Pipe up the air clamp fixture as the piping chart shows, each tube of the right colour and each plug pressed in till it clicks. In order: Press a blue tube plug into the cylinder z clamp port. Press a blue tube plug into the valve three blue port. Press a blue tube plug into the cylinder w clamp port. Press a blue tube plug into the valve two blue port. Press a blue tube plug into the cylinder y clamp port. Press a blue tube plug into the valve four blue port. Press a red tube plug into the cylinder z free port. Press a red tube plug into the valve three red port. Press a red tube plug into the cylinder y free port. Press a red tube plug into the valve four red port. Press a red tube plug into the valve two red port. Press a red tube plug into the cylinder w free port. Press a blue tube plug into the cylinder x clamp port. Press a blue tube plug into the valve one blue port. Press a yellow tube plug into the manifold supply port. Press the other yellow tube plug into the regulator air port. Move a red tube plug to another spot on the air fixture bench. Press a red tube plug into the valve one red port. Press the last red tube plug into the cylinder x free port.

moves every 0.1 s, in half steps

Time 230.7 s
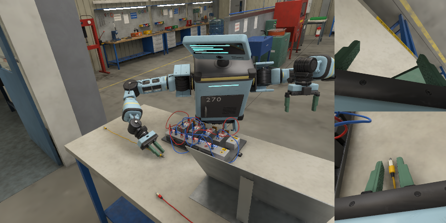C527 R475668455567550445437500422026e428608555 L649623463498598480599500490110e713594512

R500518502
R500510500
hold
hold
R500504500500500500474
hold
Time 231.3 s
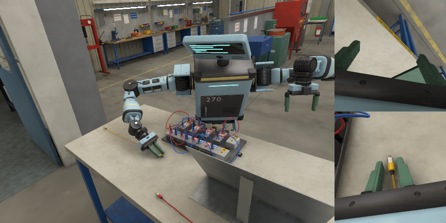C527 R475669455568549445437500422026e428609554 L649623464498598480599500490110e713594512

hold
hold
hold
hold
R499484490
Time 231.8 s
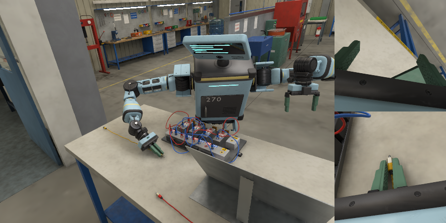C527 R476669455568549445437500422010e428609554 L649623464498598480599500490110e713594512

R500462480502502502500
R504446474512510499500
R503444468522520498500
R502444450528524500500
R498450434530524497500
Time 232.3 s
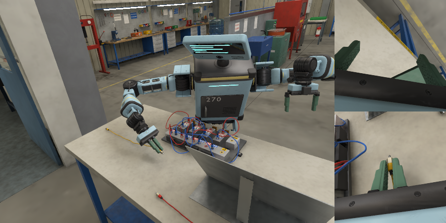C527 R476655445560558445427512433010e428607551 L649623464498598480599500490110e713594512

R497458422530524497500
R497462418530524497500
R497464418530524499500e518478414
R497466420530524499500e526470409
R501460424528524500500
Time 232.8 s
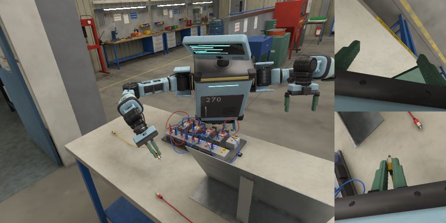C527 R476645423550572452415530456010e432603528 L649623463498598480599500490110e713594511

R506454431528524500500
R515442440528526500500
R524432454528524500500
R534430475530524499500
R545432492530524497500
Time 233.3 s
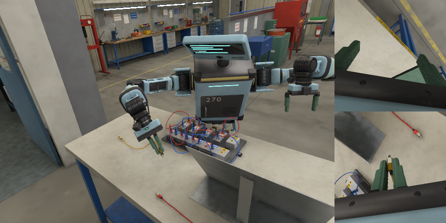C527 R482628412541584464409538486010e444592508 L649623463498598480599500490110e713594511

R559444507528524498500
R570460518528524498500e534454471
R576472523530522499500
R581480527530522499500
R581490529530524497500
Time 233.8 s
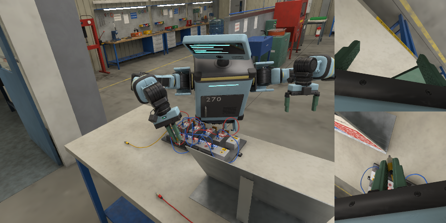C527 R502619418535591479409539517010e453581500 L649623463498598480599500490110e713594512

R581492531530524497500
R579496533530522497500
R579498533528522498500
R581500535528524498500e538480477
R581502535530524497500e540480478
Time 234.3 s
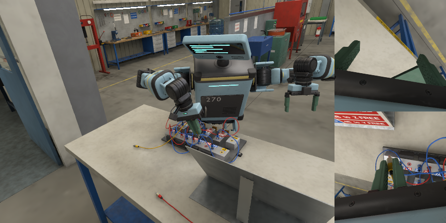C527 R523619427534594497417531546010e463576494 L649623463498598480599500490110e713594512

R581504535530522497500
R579506533530522497500
R579510535530524497500
R577516535530524497500
R569532530530522497500
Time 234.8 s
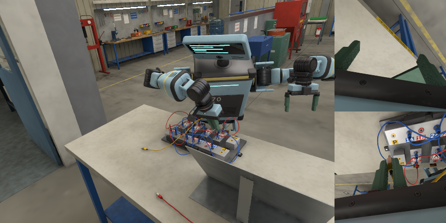C527 R544622437536592516430516570010e474574488 L649623463498598480599500490110e713594511

R556548525530522497500
R531568515528524498500
R509580507526522500500
R498574502518512498500e503536488
R498560502506504499500
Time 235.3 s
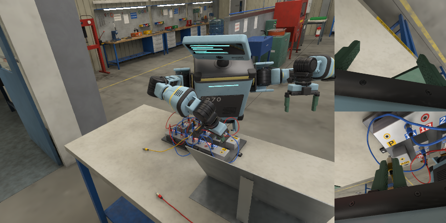C527 R550640440541586529443499582010e478583482 L649623463498598480599500490110e713594511

R500546502
R500536500
R498530500
R498522500
R500512500
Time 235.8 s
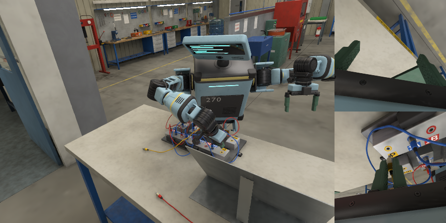C527 R550648440541587529443500582010e478587482 L649623463498598480599500490110e713594511

hold
hold
hold
R500508500502500498500
R502518500504500496500
R502520500
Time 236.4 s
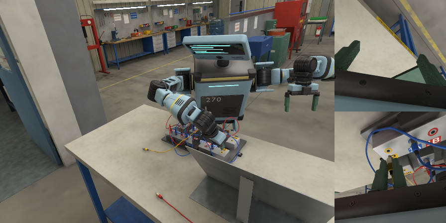C527 R550651440542586530443499582010e478590481 L649623463498598480599500490110e713594511

R502516500
R500516500
R500518500
R500520500
R500522500
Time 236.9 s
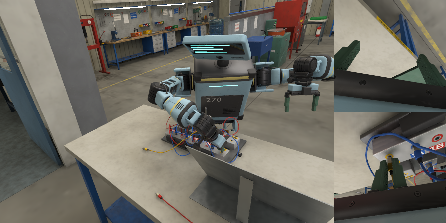C527 R550654440543585530443500582010e478592481 L649623464498598480599500490110e713594511

R500526500
R500530500
R500524500
hold
hold
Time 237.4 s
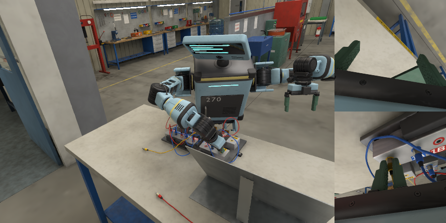C527 R550655440543585530443500582010e478593480 L649623464498598480599500490110e713594511

R500510500500500502500
R500498500500500500500
R500496500
hold
hold
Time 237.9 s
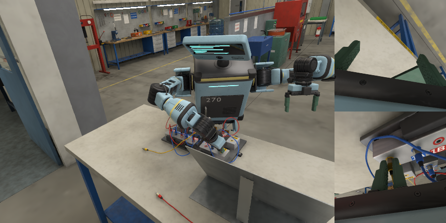C527 R550655440543585530443500582010e477593481 L649623463498598480599500490110e713594511

hold
hold
R500496498500500498512
R500498498500500500500
hold
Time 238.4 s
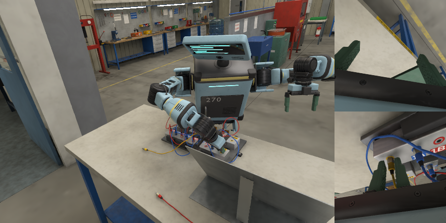C527 R550655440544585530443500582022e477593481 L649623463498598480599500490110e713594511

R500504502
hold
hold
R500500500
hold
hold
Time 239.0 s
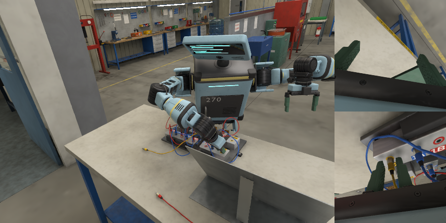C527 R550655440543585530443500582022e478593481 L649623463498598480599500490110e713594511

R493488495
R485474491
R479460486
R476454484
R472444480
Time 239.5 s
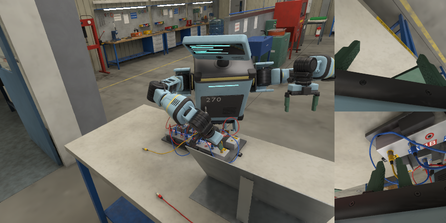C527 R546646437543585530443500582022e477590481 L649623463498598480599500490110e713594511

R468438479
R466434477
R466434477500502502500
R462422477495508508500
R456410480489516517523e500436520
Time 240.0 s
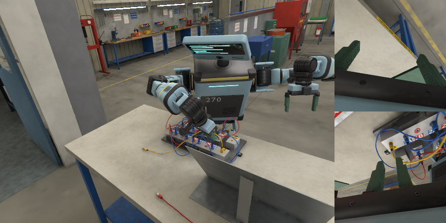C527 R536626430541587526446500584023e477582483 L649623463498598480599500490110e713594511

R455400490488520521500
R460398504490520521500
R461402514490520521500
R457402518490520523500
R446412527492520525500
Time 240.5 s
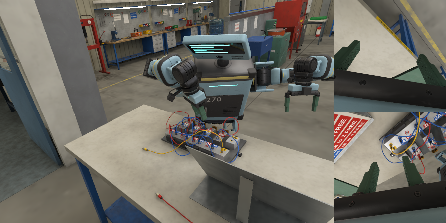C527 R524599432525596510464500593045e475564493 L649623463498598480599500490110e713594512

R433426534492520525500
R419444541494520523500e467456559
R412458548494518523500
R406472553496518524500e451486559
R406482553496520524500e448502551
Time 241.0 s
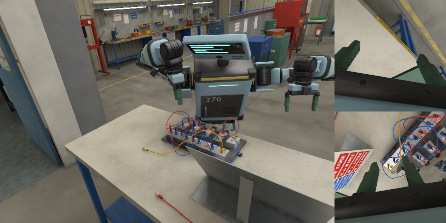C527 R501587445504600501481500598045e465554508 L649623464498598480599500490110e713594512

R404492551498520524500e448506551
R404496553498520526500e448516545
R404508553500520526500
R406522551500520524500
R412536548502520524500e453532540
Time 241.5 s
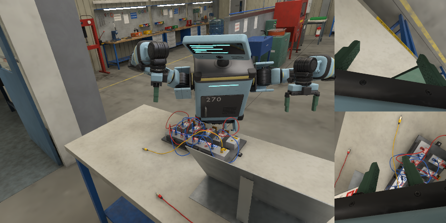C527 R475589458482598500501500600045e451558521 L649623463498598480599500490110e713594512

R422552545502520526500e454544530
R433570538502520526500
R447582531504520526500
R458592524506520526500
R470598519506518524500
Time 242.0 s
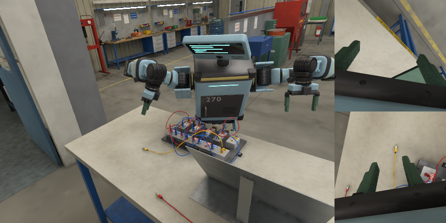C527 R459611467459591508520500598045e441570527 L649623463498598480599500490110e713594512

R477604516506518524500e495526484
R483606512506520524500e502522474
R489604509508520523500e509522461
R491604509510520523500e514526451
R491602507510520523500e517528446
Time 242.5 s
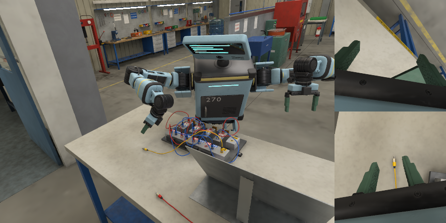C527 R455639469443579524538499593045e442577518 L649623463498598480599500490110e713594512

R493598507508520521500e523530442
R495588507510520521500
R496572504510518519500
R496556502507510511500
R496540502
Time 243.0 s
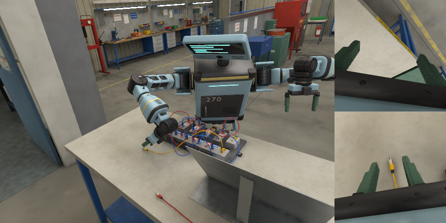C527 R454659470436567538551500586045e448585504 L649623463498598480599500490110e713594512

R498522502500500500500
hold
hold
hold
R488524503500500502480
R478546506500498502500
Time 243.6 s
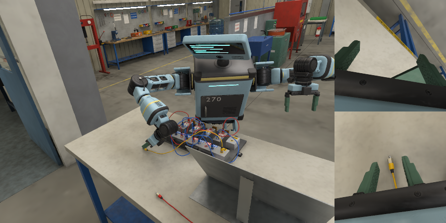C527 R453663471436567538551500586037e448588503 L649623463498598480599500490110e713594512

R484544503
R496526500
R500516500
R500510500
hold
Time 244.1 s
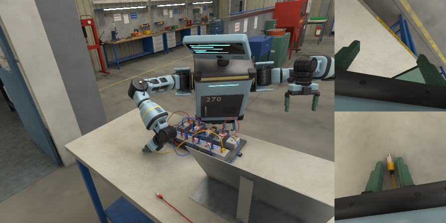C527 R451670471435566537550500587025e448591503 L649623463498598480599500490110e713594512

R500504500500500500475
hold
hold
hold
hold
hold
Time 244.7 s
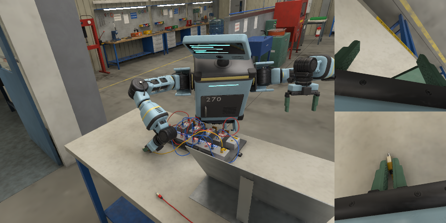C527 R451670471434566537550501587010e449591502 L649623463498598480599500490110e713594512

R506484501e500488502
R514462501500500496500e499476508
R520440496493492489500e487462529
R524430496488484479500
R526420498488480475500
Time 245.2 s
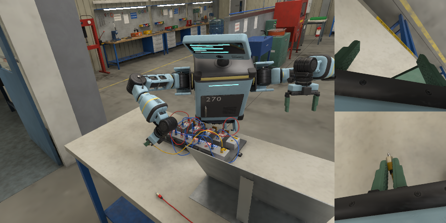C527 R455659471439573530545501590010e445584508 L649623463498598480599500490110e713593512

R530410495490478473500
R536408495490478473500
R544410494489480471500e488470545
R554416493491480471500e497470532
R562422493493480470500
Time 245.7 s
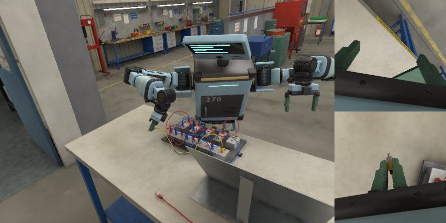C527 R466635470456589511525501597010e440576522 L649623463498598480599500490110e713594512

R573434489495480470500
R583446489495480470500
R591458490495478470500
R597468489497478470500e517478484
R601478489497480470500e520480478
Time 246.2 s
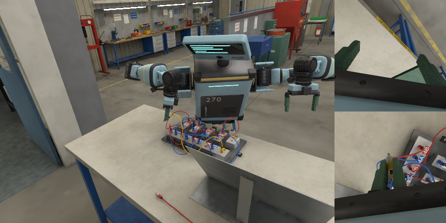C527 R488621468481598501505500600010e444570520 L649623463498598480599500490110e713594511

R601484489499480468500e522486474
R604490491501478468500
R603494489501478468500
R603498489503480470500
R605502489505480469500
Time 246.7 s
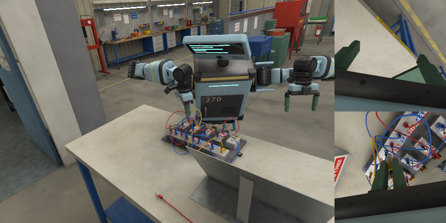C527 R516617465509600502485500599010e450569511 L649623463498598480599500490110e713594511

R605504489505480469500
R606506491505478469500e536510453
R604508491507478469500e538514450
R606510491509480469500
R604512491509480471500
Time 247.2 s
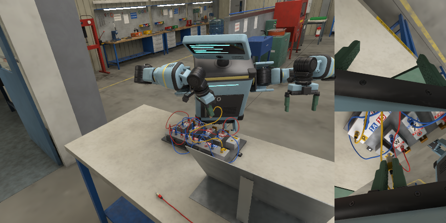C527 R545618463534593513466500594010e461572498 L649623463498598480599500490110e713593512

R604518491511480471500
R602528491511478471500
R590542492514478473500
R556570497514480475500
R520590500514482475500
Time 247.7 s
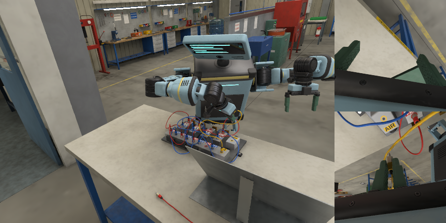C527 R569628462551579533447499585010e474587484 L649623463498598480599500490110e713594512

R502584500509490483500
R498566500
R500550502
R500540502500500502500
R498532500
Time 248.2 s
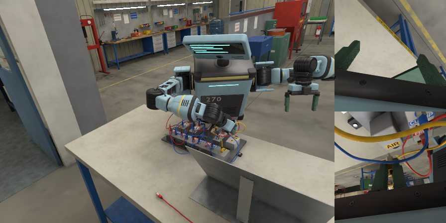C527 R569645462555574538443500582010e473599482 L649623463498598480599500490110e713594512

R498522500
R500512500
hold
hold
hold
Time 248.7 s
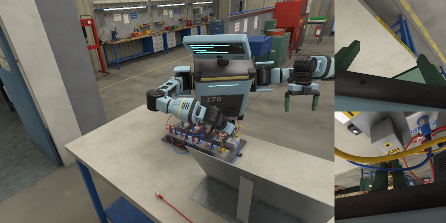C527 R569648462555574538443500582010e473601482 L649623463498598480599500490110e713594512

hold
R500492500509500487500
R500484502516500476500
R498488500512500481500
hold
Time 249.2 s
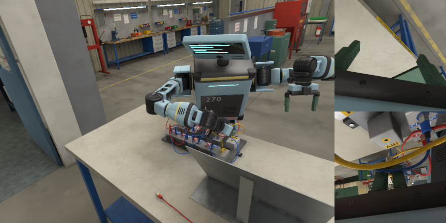C527 R569646462563564544443500582010e471606483 L649623463498598480599500490110e713594512

hold
hold
hold
R498504500493500511500
R500506500488500519500
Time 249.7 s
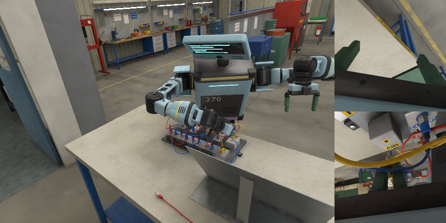C527 R569647462560569542443500582010e472605483 L649623463498598480599500490110e713594512

R500506500486500523500e515454493
R500508500486500523500
R500504500491500515500
hold
hold
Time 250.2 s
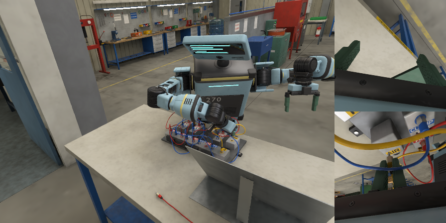C527 R569648462550579536443499582010e475596481 L649623463498598480599500490110e713594511

R500514500505500490500
R500526500509500483500
R498526500507500487500
R500518500
R500516500
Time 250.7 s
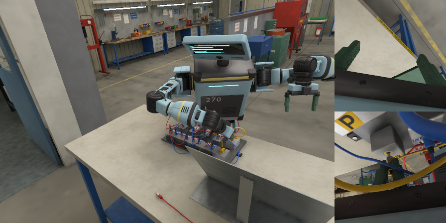C527 R569653462556573539443500582010e473603482 L649623463498598480599500490110e713594511

R500516500
R500518502
R500522502
R500526502
R500528502
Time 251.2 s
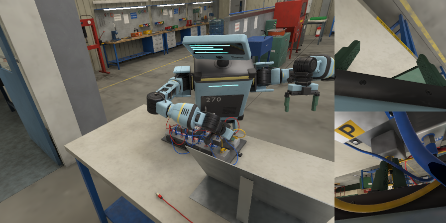C527 R569655462557572539443501582010e473605482 L649623464498598480599500490110e713594511

R500522502
hold
hold
R500510500500500502500
R498500500500500500500
R498498500
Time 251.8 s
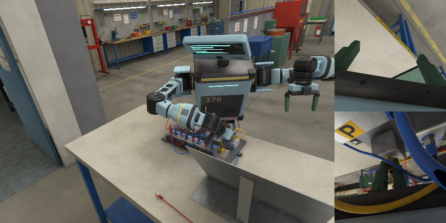C527 R569655462558572539443501582010e473606482 L649623463498598480599500490110e713594512

hold
hold
hold
R500500500500500500513
hold
R498502500
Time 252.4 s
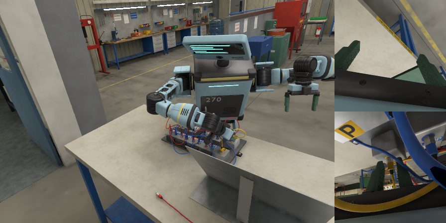C527 R569655462558572539443501582023e473605482 L649623463498598480599500490110e713594511

hold
hold
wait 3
R491488493
R481474486
R470462479
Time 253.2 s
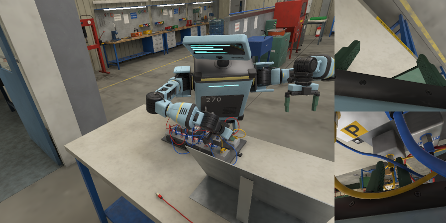C527 R567653461558572539443501582023e472604483 L649623463498598480599500490110e713594511

R462456477
R455446472
R451438466
R449436464
R449438466498498500500
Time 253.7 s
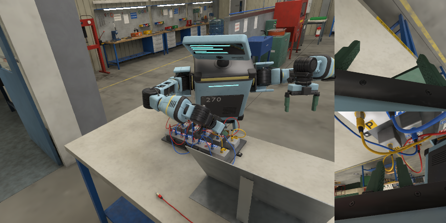C527 R555638452558572539443501582023e468598485 L649623463498598480599500490110e713594511

R449438466486490501500
R451438466474482502523
R453438466470480503500
R455436466470480503500
R457436466468478503500
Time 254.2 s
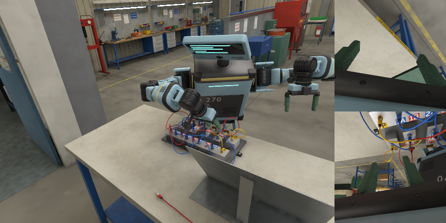C527 R541620443552580530432517571046e467589487 L649623463498598480599500490110e713594511

R457438466468478503500
R450448460468480503500e503466508
R442460455468480503500
R435472452468480503500
R433482450470480503500
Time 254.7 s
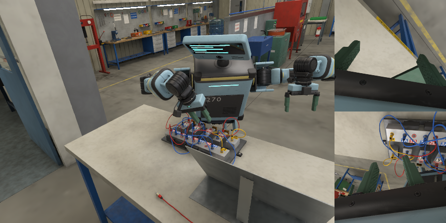C527 R527607432546588515419534548046e467582489 L649623463498598480599500490110e713594512

R433486450468478503500
R433490450468478505500
R433494450468480505500
R433496448468480503500
R433500448468480503500
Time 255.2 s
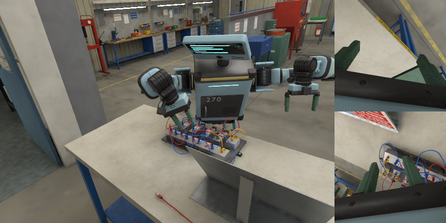C527 R509605417543590497412542520046e467582489 L649623463498598480599500490110e713594512

R433502450468480503500
R433508450468478503500
R433514452468478503500
R436524454468480505500
R440532455466480503500
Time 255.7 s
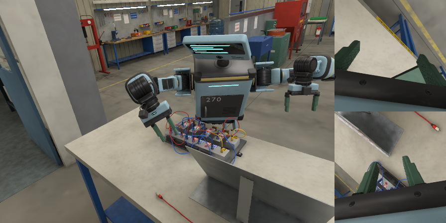C527 R491608404543588479410542489046e467585488 L649623463498598480599500490110e713594512

R446546459466478503500
R451558464468478503500
R461564471468480503500
R470572477468480503500
R478578484468480503500
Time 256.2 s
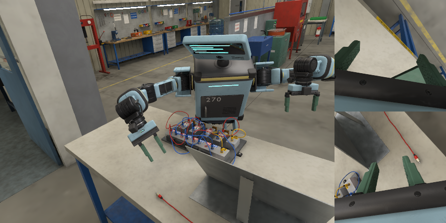C527 R480623394548580462414532460046e461596490 L649623463498598480599500490110e713594512

R485580489468480503500
R487580493468478503500
R489582493468478503500
R492582495468480503500
R494578497468480501500
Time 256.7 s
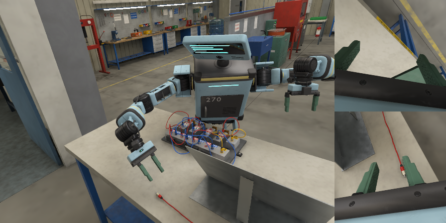C527 R476645392555568450424515437046e454613496 L649623463498598480599500490110e713594512

R494566499468478501500
R496558498470480503500
R498548496482488502500
R496540498494496501500
R498522500
